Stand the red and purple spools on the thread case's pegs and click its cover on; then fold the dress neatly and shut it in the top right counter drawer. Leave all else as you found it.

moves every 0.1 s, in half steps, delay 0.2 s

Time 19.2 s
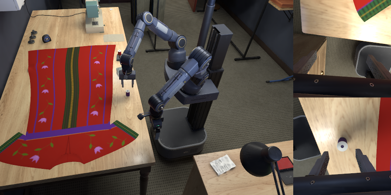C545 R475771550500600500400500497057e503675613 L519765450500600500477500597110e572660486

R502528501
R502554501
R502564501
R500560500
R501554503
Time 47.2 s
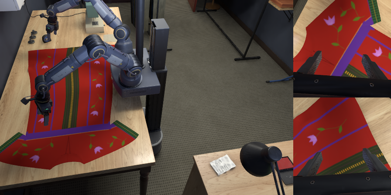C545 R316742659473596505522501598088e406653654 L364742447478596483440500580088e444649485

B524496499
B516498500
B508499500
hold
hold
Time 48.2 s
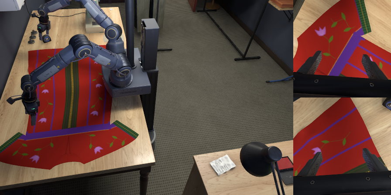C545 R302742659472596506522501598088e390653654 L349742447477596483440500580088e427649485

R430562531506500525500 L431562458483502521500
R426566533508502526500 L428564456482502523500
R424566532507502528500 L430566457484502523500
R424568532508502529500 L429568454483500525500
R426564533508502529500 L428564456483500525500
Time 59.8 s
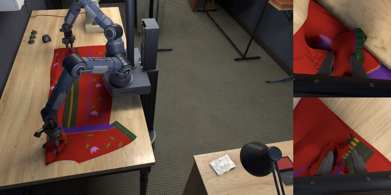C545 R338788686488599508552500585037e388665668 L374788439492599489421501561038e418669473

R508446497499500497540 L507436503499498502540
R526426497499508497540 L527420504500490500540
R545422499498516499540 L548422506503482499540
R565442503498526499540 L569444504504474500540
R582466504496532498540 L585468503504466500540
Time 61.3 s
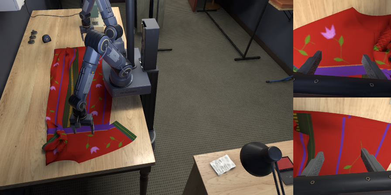C545 R385763688497600506593501536080e419636662 L423762441500600493400500496088e448640483

R530494503499512497500 L530494501
R509498500
R500500500500500500500
hold
L502498501
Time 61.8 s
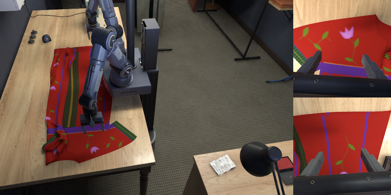C545 R397760688499600505598500520080e426633660 L435760442501600495402500480088e454637485

B499500500
L502498501500498500500 B491499499
B477497498
B463496497
B452495496
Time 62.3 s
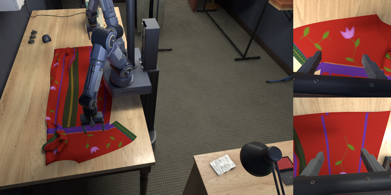C545 R399760689500600505598499520080e428633661 L436760443502600495402501480088e455637485

B448494496
B448494496
B456495496
B465496497
R500500500 B481498498
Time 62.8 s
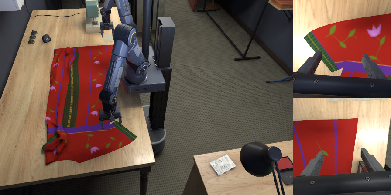C545 R426760699499600505598500519080e453633669 L460760452502600495402501481088e477637493

L496502498
hold
hold
hold
hold
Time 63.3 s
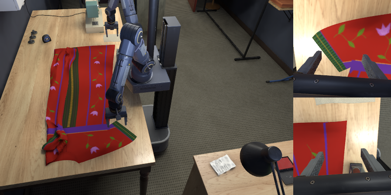C545 R433760701499600505598500518080e462634672 L466760454502600495402501481088e486637496

R496528513 L498528486
R487558527 L492558470
R481580535 L489580459
R481586540 L490586457499500502500
R489582528 L492582470
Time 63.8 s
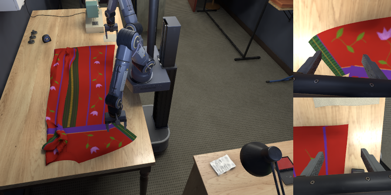C545 R431769705499600505598500518080e456637676 L465768449502600495402501481088e482642492

R496572513 L499572484
R500558504 L501558494
R501544503 L501544498
R502532501 L500532500
R502524501 L502524501
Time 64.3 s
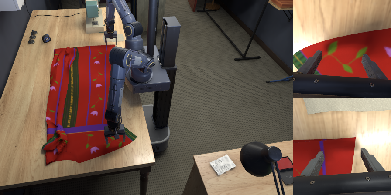C545 R429788710499600505598500518080e442654689 L463788443501600495402500481088e473658478

R502512501 L502512501
hold
hold
hold
R502504501499500502500 L502502501
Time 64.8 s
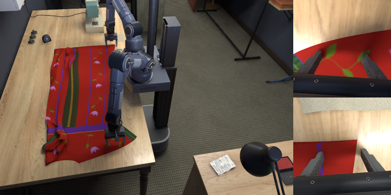C545 R429792710499600505598500519080e440658691 L463793443501600495402500481089e472662475

R500506500499500502495 L502504501499500502495
R498506499 L498504499
R494506499 L494504499
R490506497 L489504499
R490506497501500498495 L487504498
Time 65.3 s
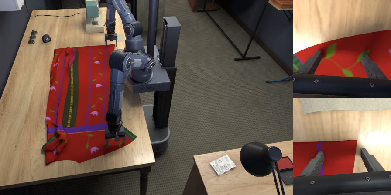C545 R428793710497600504598502519075e441658693 L463793443501600495402500481089e473662475

R490506497 L487504498500500500495
R490506497501500498495 L487504498
R490506497 L489504499499500502495
R490506497501502498495 L489504499
R490506497 L489504499500500500495
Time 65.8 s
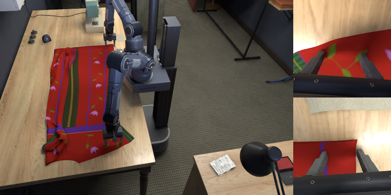C545 R425793710497600505598502519064e440659692 L460793443501600495402500482074e470663476

R490506497501500498495 L487504500
R490506497 L488504501499500502495
R493506497501500498495 L491504500
R496506498 L493504501500500500495
R501506498499500497495
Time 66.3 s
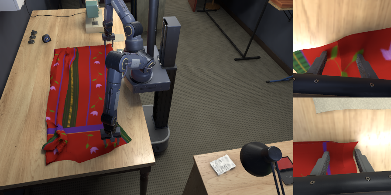C545 R422793709496600505598503518049e438659690 L457793442500600495402500482064e469663476

L499504502500500500495
R503506499501500498495
L501504503500500500495
R505506498501500498495
L502504501500500500495
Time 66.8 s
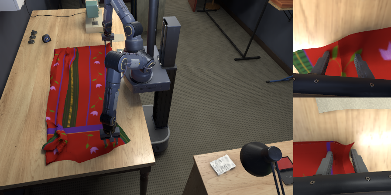C545 R421793709496600505598503518039e437659690 L456793442501600495402500482050e468663476

R507506499499500497495
L501504503500500500495
R504506500499500497495
L502504501500500500495
R507506499501500498495
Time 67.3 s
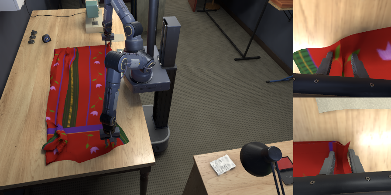C545 R421793709496600505598503518025e437659690 L456793442501600495402500482040e468663476

L503504504500500500495
R507506499501500498495
L502504501500500500495
R504506500499500497495
L501504503500500500495
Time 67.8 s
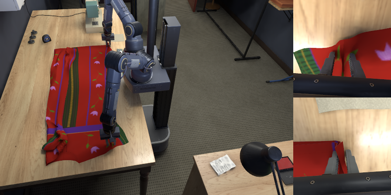C545 R421793709496600505598503518015e437659690 L456793442501600495402500481026e468663476

R505506498501500498497
L504504502500500500495
R504506500501500498497
R500486500 L500490500500500500495
R493456501 L495472497
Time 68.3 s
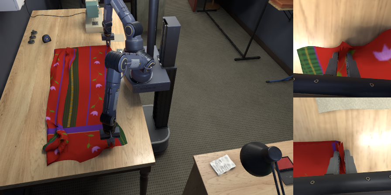C545 R421793709497600505598502518009e437659690 L456793442501600495402500481017e468663476

R486438502501498498500 L491460496500500500497
R487438500499498497497 L494460495
R491458500499500497505 L495470496500500500497
R497482501501502498505
R502498501500500500500 L502498501500500500497
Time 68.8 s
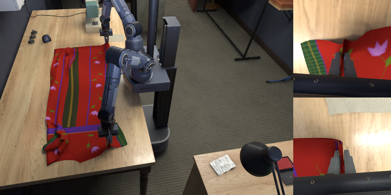C545 R418780709498600505598501518008e440651683 L454785441501600495402500481003e469659479

hold
R502500501
L502500501500500500505
hold
hold
hold
